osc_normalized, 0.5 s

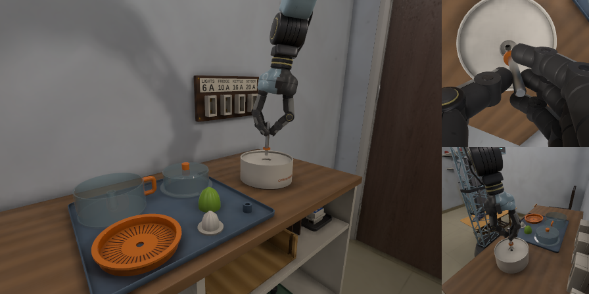R 630 -493 973, 12 9 -99, 81 57 15, 7, tips 0 -15 175, 30 4 176, 0 15 179, -30 5 176. Camera 192 85 1100, 73 -63 -25, -66 -75 -1

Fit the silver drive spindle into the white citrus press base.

[-0.001, 0.008, -0.075, -0.006, -0.002, 0.000, 1.00, 0.000, 0.000, 0.000, 0.000, 0.000, 0.000, 0.000, 0.000, 0.000, 0.000, 0.000, 0.000]
